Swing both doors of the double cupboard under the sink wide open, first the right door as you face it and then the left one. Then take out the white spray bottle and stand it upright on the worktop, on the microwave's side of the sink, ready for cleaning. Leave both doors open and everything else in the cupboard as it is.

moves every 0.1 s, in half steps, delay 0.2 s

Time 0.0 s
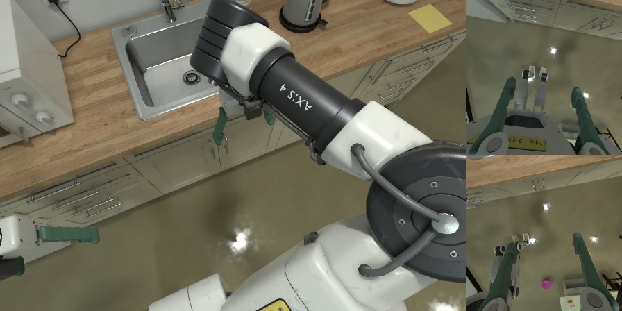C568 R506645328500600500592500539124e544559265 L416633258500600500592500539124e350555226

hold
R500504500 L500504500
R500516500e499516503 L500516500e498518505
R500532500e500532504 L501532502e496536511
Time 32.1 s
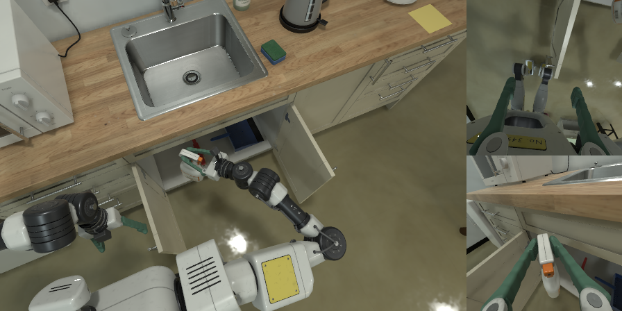C568 R454727346415531543546501589023e574724265 L412719269509598481592499539124e338643255

R503384479501498502500
R497384479500498500500
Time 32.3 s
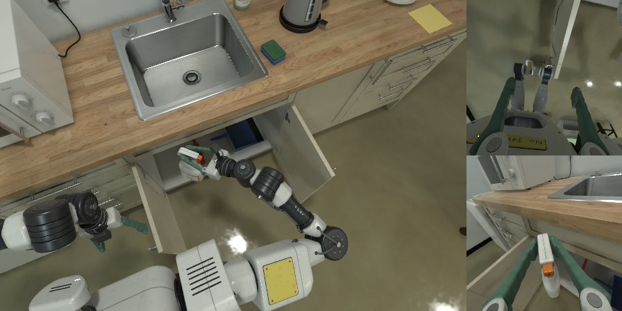C568 R455715343415532542544500590023e574720267 L412719269509598481592499539124e338643255

R494384483502498499500
R490382485502498499500
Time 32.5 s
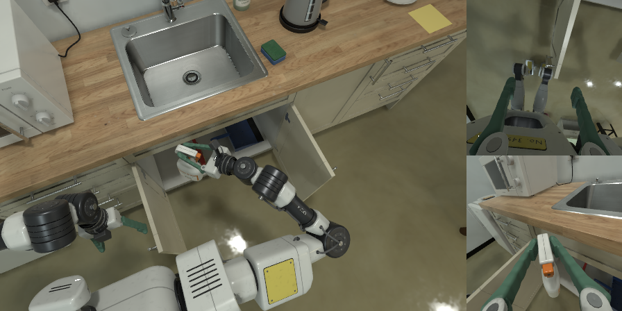C568 R454704340415534540543501590023e574713271 L412719269509598481592499539124e338643255

R485382487502498499500
R479384493502498499500
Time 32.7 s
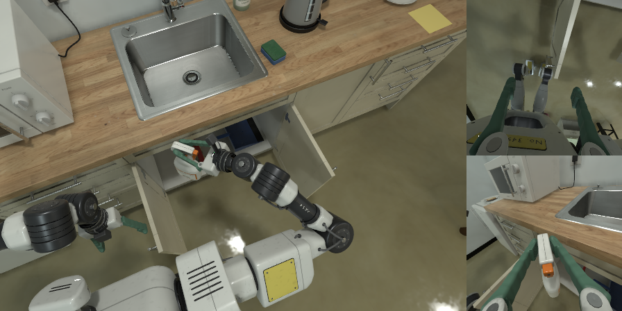C568 R453692338415535539542501591023e574704274 L412719269509598481592499539124e338643255

R471386494502498499500
R465388497502498499500
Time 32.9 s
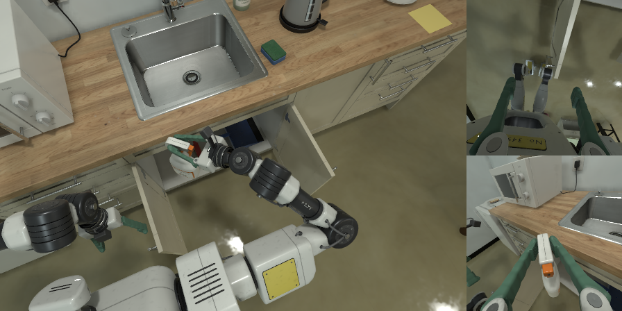C568 R451680337415536538541500591023e573692277 L412719269509598481592500539124e338643255

R456392501502498499500
R448396508502498499500
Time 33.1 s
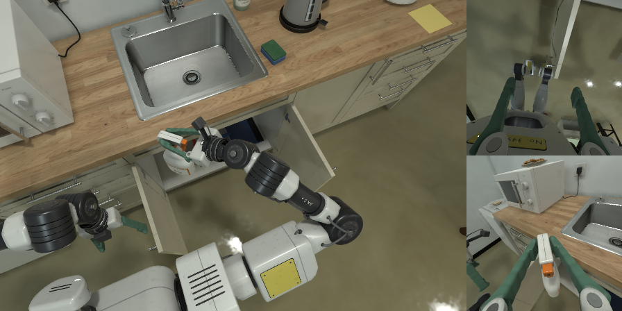C568 R447668337415538537540501592023e570680279 L412719269509598481592500539124e338643255

R440404514501498497500e449396518
R433414522504498498500
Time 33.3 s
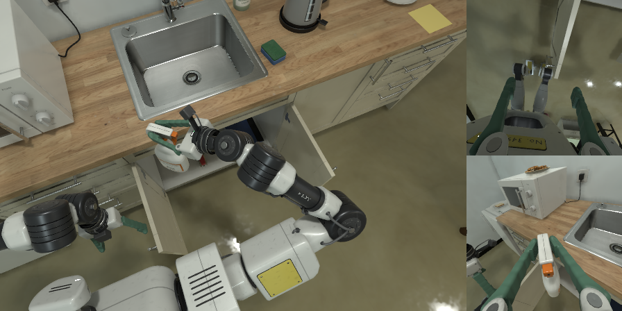C568 R442657337415538535539501592023e565667280 L412719269509598481592500539124e338643255

R424424531503498501500
R419438540503498501500
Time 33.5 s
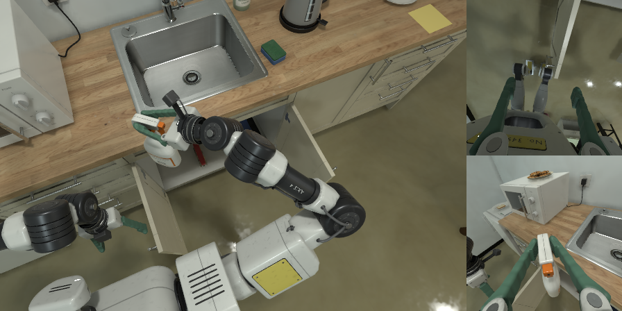C568 R434648340415540534537500593023e559656282 L412719269509598481592500539124e338643255

R414452547502498499500
R410466553503498501500
